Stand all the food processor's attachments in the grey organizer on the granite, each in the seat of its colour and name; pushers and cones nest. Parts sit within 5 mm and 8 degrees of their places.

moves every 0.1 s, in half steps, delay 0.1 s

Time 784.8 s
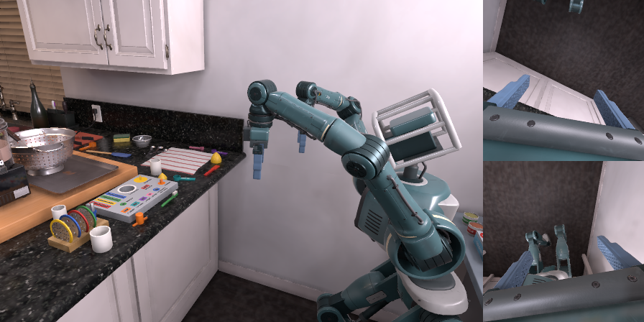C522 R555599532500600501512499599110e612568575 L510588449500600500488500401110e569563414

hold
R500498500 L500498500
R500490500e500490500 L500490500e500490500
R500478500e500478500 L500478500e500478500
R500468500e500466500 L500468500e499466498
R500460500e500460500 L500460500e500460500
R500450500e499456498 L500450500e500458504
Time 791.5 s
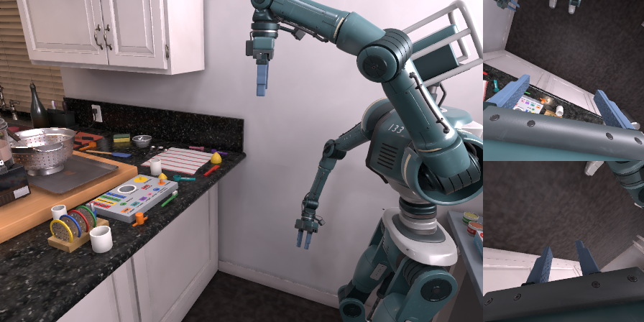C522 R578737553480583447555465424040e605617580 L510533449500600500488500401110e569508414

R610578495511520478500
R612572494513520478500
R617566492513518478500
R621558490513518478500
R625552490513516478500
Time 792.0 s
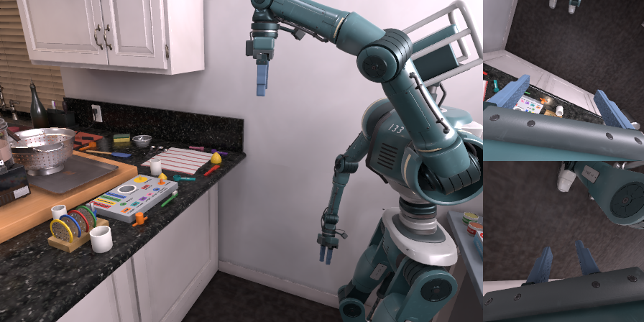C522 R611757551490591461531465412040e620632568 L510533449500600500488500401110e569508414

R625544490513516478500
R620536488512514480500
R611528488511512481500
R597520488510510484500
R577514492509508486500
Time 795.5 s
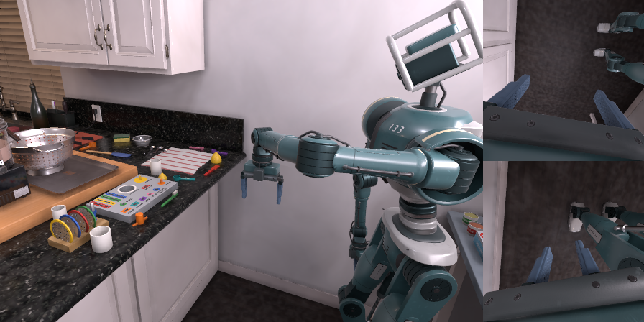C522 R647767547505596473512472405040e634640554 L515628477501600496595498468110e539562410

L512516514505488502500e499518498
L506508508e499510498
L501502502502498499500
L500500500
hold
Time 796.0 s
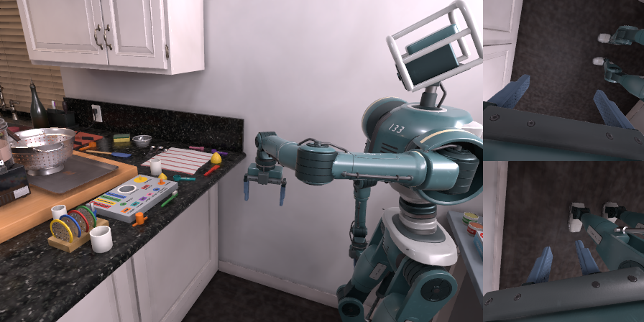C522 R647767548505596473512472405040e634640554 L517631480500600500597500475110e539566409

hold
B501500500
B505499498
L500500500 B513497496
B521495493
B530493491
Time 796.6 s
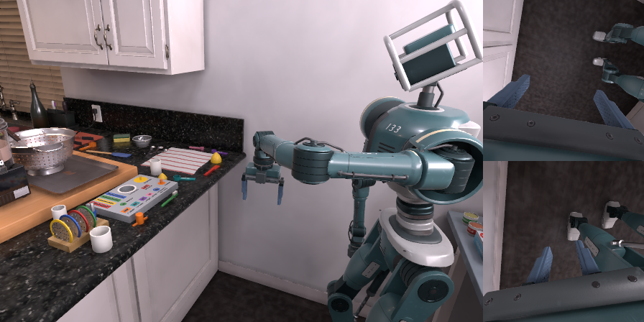C522 R644767549505596473511472405040e633640555 L514631482500600500596500474110e537566411

B537492488
B544490486
B550489484
B556487482
B561486480
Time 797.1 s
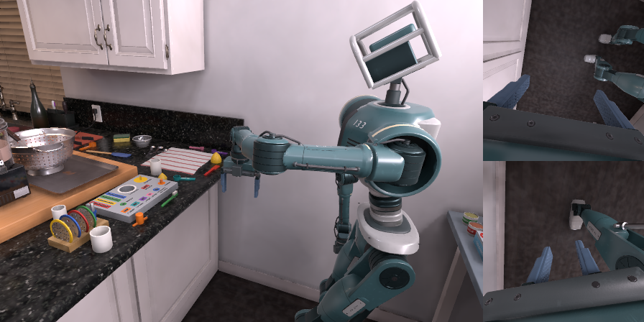C522 R627767556504596472506472404040e617640562 L493631496500600500595500469110e515566422

B564485479
B567485479
B570484478
B571483477
B571483477
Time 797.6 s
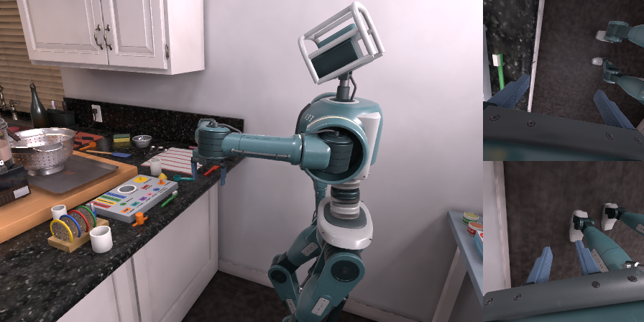C522 R601767570502596472499472404040e592640576 L462631520500600500592500462110e479566444

B570484477
B568484478
B565485479
B562486480
B557487482
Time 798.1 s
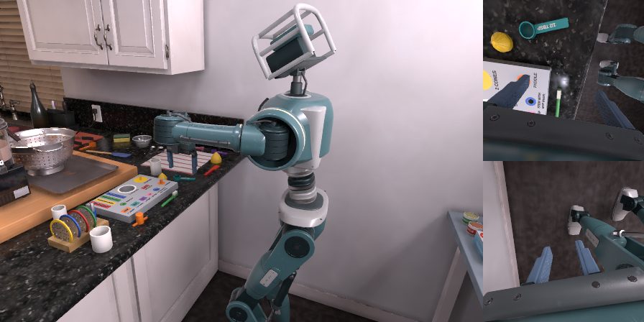C522 R575767586499596472491472404040e566640593 L433631548500600500589500454110e443566471

B552488483
B546489485
B539491487
B532493490
B524495493
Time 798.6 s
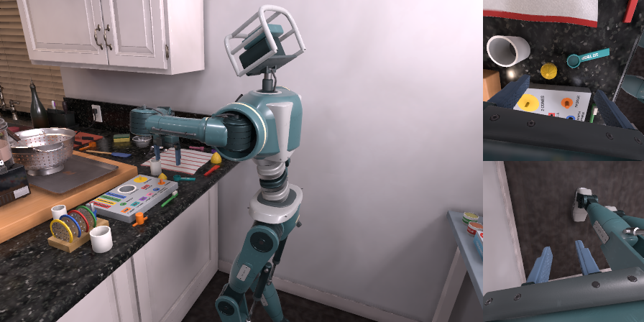C522 R558767598498596472485472405040e548640607 L414631568500600500586500449110e418566492

B516497495
B508498497
hold
hold
hold
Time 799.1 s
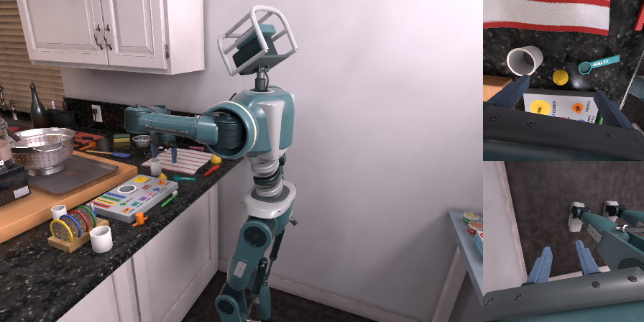C522 R554767601497596472484472405040e543640611 L410631573500600500586500448110e411566499

hold
hold
hold
L490504489500498500460
L479510481500498500460
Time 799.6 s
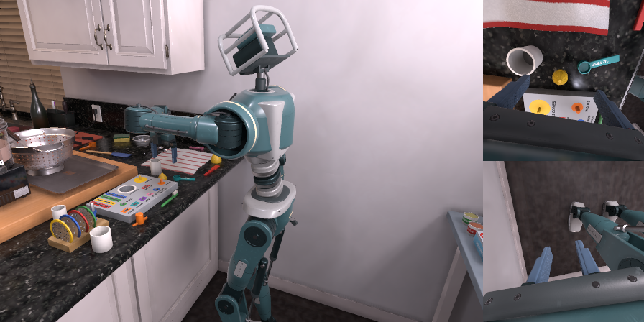C522 R554767601497596472484472405040e543640611 L410631573500600500586500448110e411566499

L482528482500498500460
L491542491500498500463
L496544497
L497536499
L500520500
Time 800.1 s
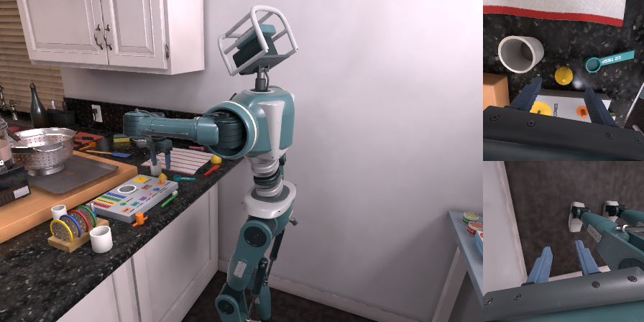C522 R554767601497596472484472405040e543640611 L406641569500600500586500450064e411571496

L500508500
hold
hold
L502518499
L502536499
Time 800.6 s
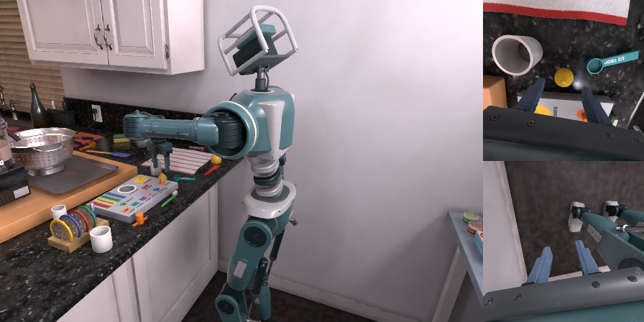C522 R554767601497596472484472405040e543640611 L406643569500600500586500450063e411572496

L502546499
L500542500
L500534500
L500524500
L501514502
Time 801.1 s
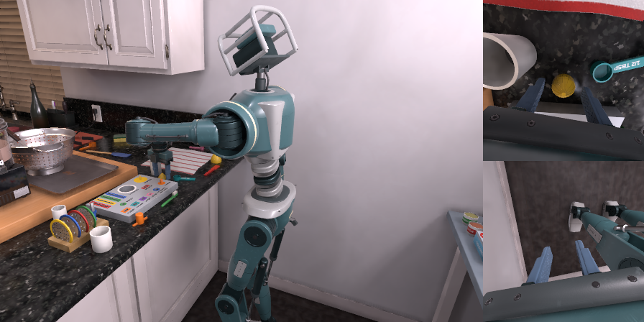C522 R554767601497596472484472405040e543640611 L407652569500600500586500450063e411577497

hold
hold
L499500498500500500470
hold
hold
hold
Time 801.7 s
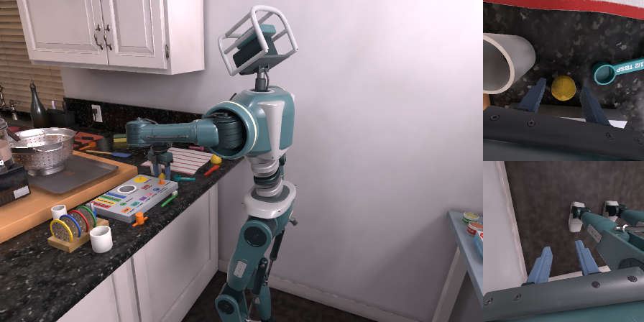C522 R554767601497596472484472405040e543640611 L407653569500600500586500450054e411578498

hold
hold
hold
L500500500500500500493
L500500500500500500504
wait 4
L500482500
L500464500
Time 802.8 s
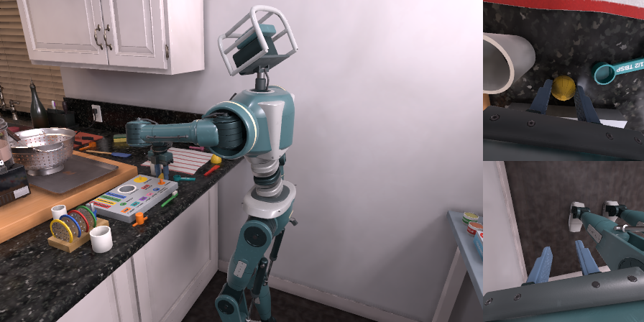C522 R554767601497596472484472405040e543640611 L407653569500600500586500450038e412578498

L498444501500496500500
L496434497500490500500
L485422488500480500500
L470422477500470500500
L451440462500458500500
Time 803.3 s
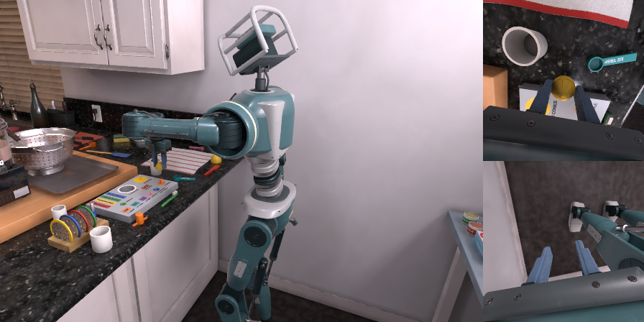C522 R554767601497596472484472405040e543640611 L404636568500600500591500459038e410570495

L437466451502448499500
L432490447501444497500
L439506451501446497500
L458526466500458500500
L475538481500470500500
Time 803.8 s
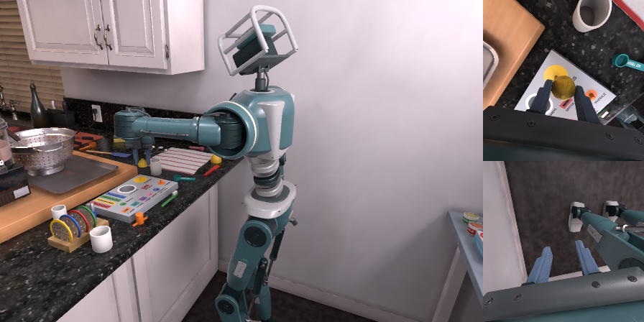C522 R554767601497596472484472405040e543640611 L389631555501600502600499504038e409567484

L489540492500484500500
L496530497
L502516499
L501504502
hold
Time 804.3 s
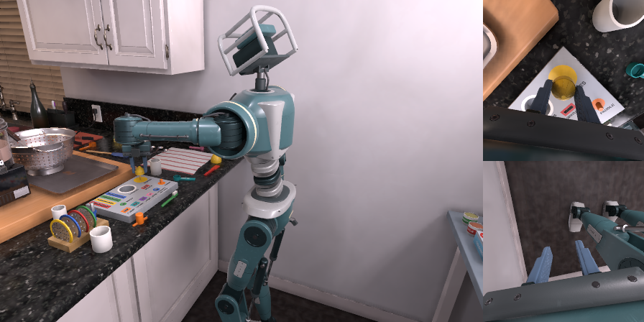C522 R554767601497596472484472405040e543640611 L387639554500600502599500514038e408571482

L500500500
hold
L499504498
L499508498
L499510498
L500508500
L500508500
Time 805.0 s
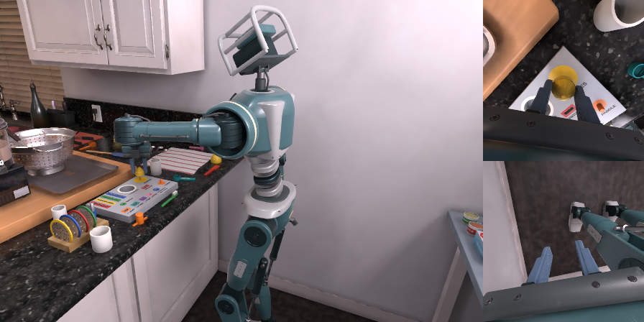C522 R554767601497596472484472405040e543640611 L387640553500600502599499514038e408571482

L500508500
hold
hold
hold
L500502500
hold
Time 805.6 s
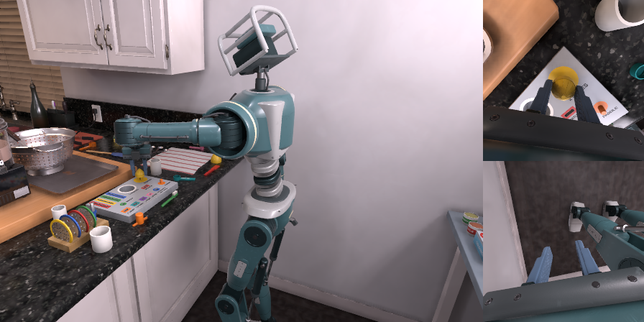C522 R554767601497596472484472405040e543640611 L387641553500600502599499514038e409572482

L500504500
L500504500
L500506500
L500506500
L500508500
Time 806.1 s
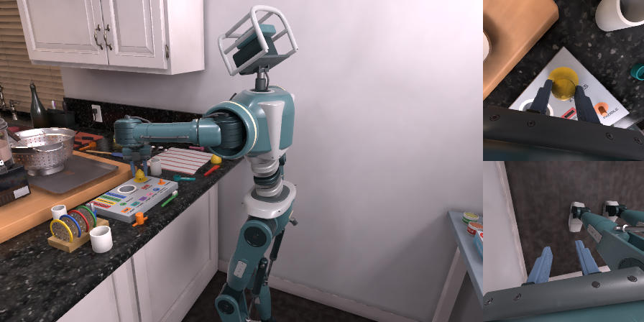C522 R554767601497596472484472405040e543640611 L387642553500600502599499514038e409573482

L500510500
hold
hold
hold
L500508500
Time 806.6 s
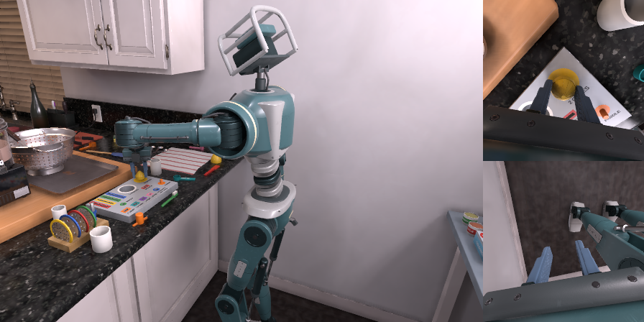C522 R554767601497596472484472405040e543640611 L387644553500600502599499514038e409573483

L500518500
L500518500
L500510500
hold
hold
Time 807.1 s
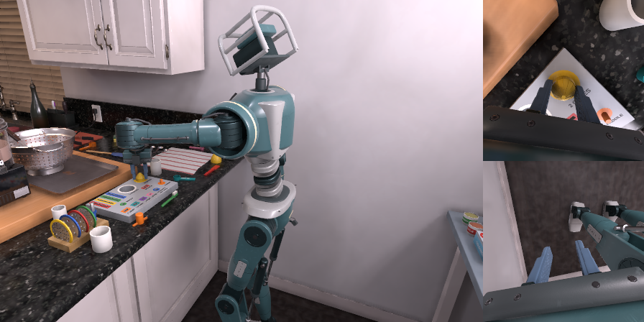C522 R554767601497596472484472405040e543640611 L387646554500600502599500514038e409575483

L502506499500500500513
hold
hold
hold
L500488500
L500470500e498478496
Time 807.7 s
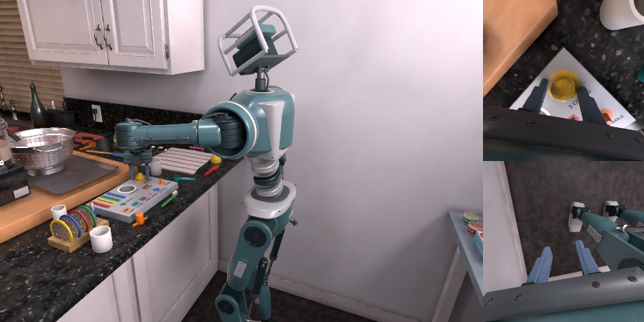C522 R554767601497596472484472405040e543640611 L387647553500600502599500514051e409575483

L499452498
L499442498
L500450500
hold
L500496500
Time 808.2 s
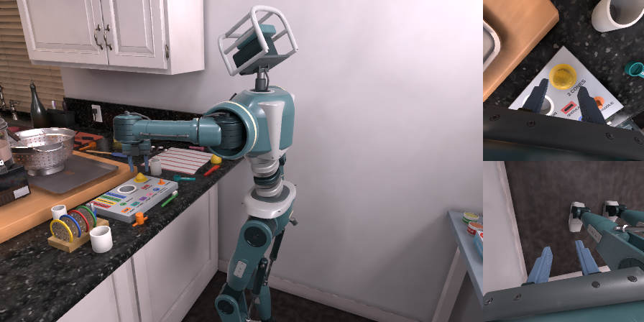C522 R554767601497596472484472405040e543640611 L387635553500600502599500514051e408568482

hold
hold
L505480479496488497497
L511464456495476496500
L519464427495468494500
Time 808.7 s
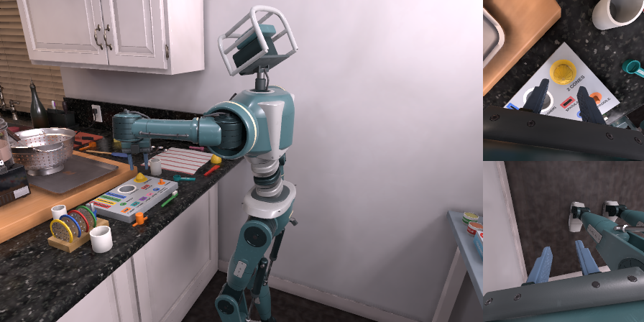C522 R554767601497596472484472405040e543640611 L388633551501600500598499520048e408568481

L526480406494464492500
L528490393494464492500
L530494388492466493500
L532498387492466493500
L531500385492466493500
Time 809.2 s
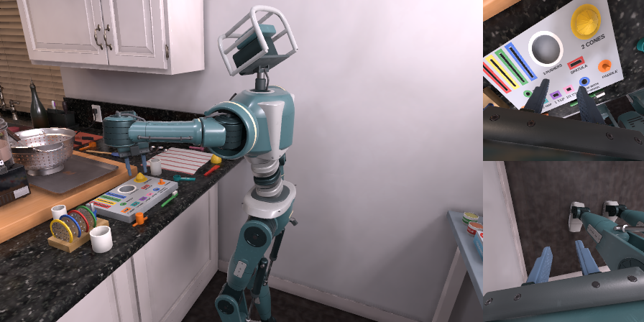C522 R554767601497596472484472405040e543640611 L395628525507600497587495549048e411564458

L529504386490468494500e541496405
L530506388490468494500e547498408
L531510390491466496500e553504415
L530518392490466494500
L526528406488468495500
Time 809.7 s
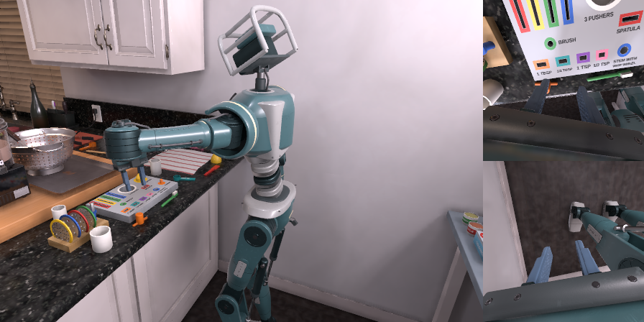C522 R554767601497596472484472405040e543640611 L403630495513599493568496573048e423564433

L520538425489470497500
L512546453492476497500
L506544477495486498500
L503528492497494499500
hold
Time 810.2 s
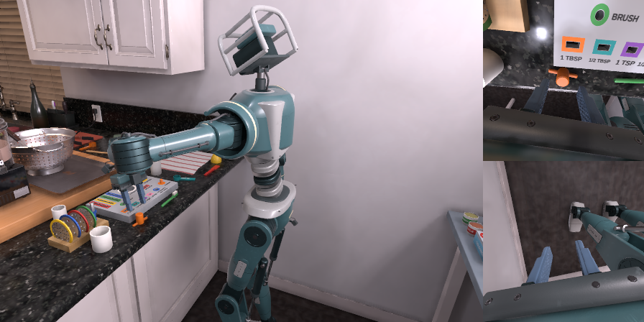C522 R554767601497596472484472405040e543640611 L407640481518598489551500586048e431568423

hold
hold
L500516500
L504530498
L507536496
L507534496
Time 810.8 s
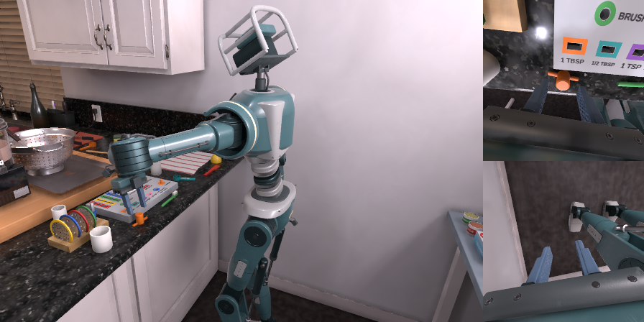C522 R554767601497596472484472405040e543640611 L408644481518598489551500586048e431569423

L505528497
L504520498
L502510499
hold
hold
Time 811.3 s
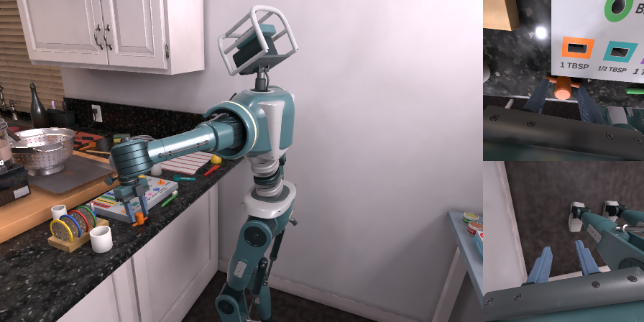C522 R554767601497596472484472405040e543640611 L409650480518598489551500586048e431571423

L500500500500500500470
hold
hold
hold
hold
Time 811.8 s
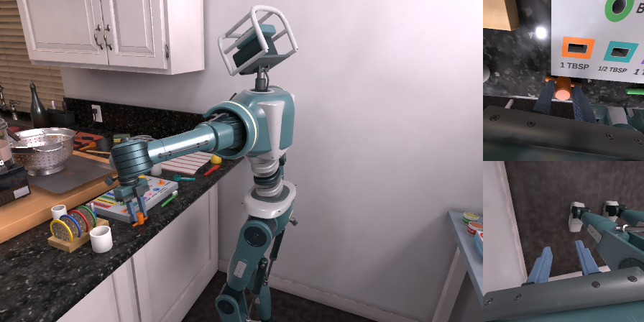C522 R554767601497596472484472405040e543640611 L409650480518598489551500586027e431571423

hold
hold
L500500500500500500492
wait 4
L500482500
L500462500
L500440504
L500428513500498500500
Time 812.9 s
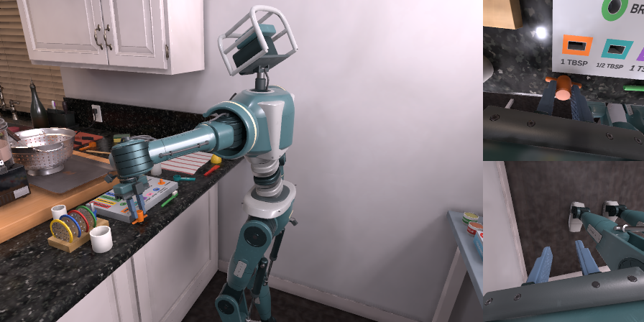C522 R554767601497596472484472405040e543640611 L409646480518598489551500586025e431570423

L500426536e486474516
L501430560499496498500
L504446583499494498500
L505464597500494500500
L505478603500494500500
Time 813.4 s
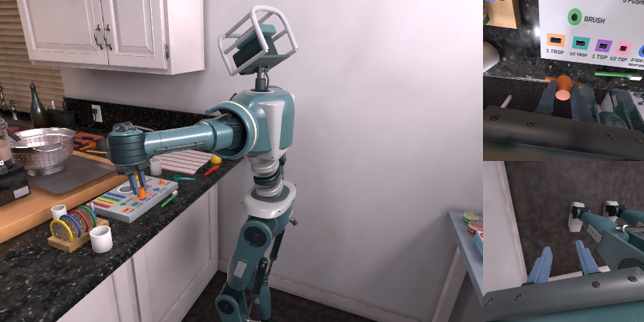C522 R554767601497596472484472405040e543640611 L409628495518598490548500588025e423564433

L507486606500494500500
L506494607500494500500e454488591
L505498606501494502500e462490596
L505500606501494502500e469494592
L505504603503494501500e476498593
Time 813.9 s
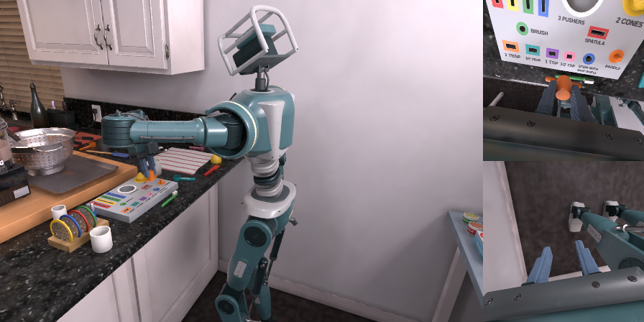C522 R554767601497596472484472405040e543640611 L410625520518598490543501590025e413562452

L505510598502494499500e482504592
L504518588500494500500
L502528566501494502500
L501538542
L500538518
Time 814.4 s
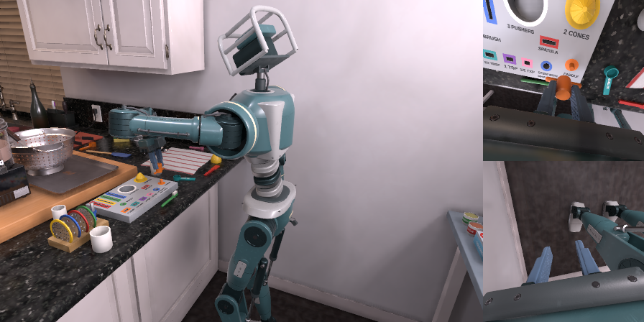C522 R554767601497596472484472405040e543640612 L411629544518598491539501592025e409563475

L500532504
L500518500
hold
hold
L502504499
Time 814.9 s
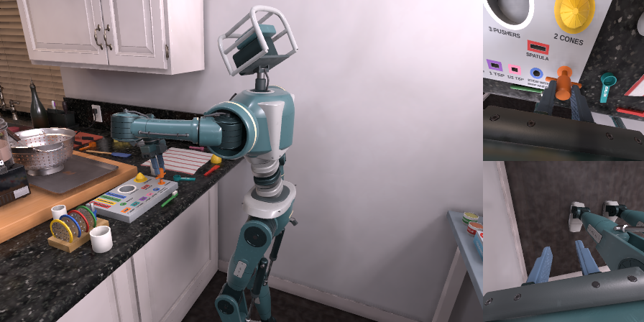C522 R554767601497596472484472405040e543640611 L411635546518598492538500592025e408567478

L502508499
L500510500
L500510500
L500508500
L500506500
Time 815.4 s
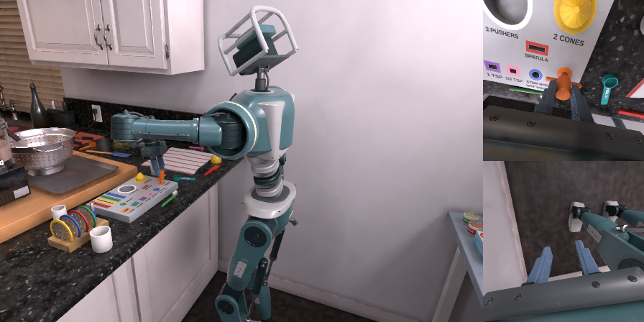C522 R554767601497596472484472405040e543640611 L412637546518598492538501592025e408568478

L500506500
L500508500
L500508500
L500508500
hold
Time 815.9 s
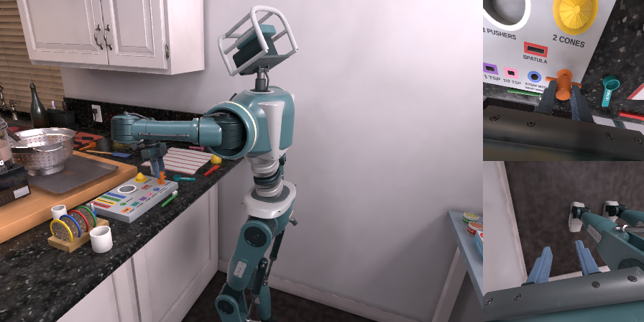C522 R554767601497596472484472405040e543640611 L412639546518598492538500592025e408569478

L500502500
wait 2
L500508500
L500516500
L500516500
L500510500
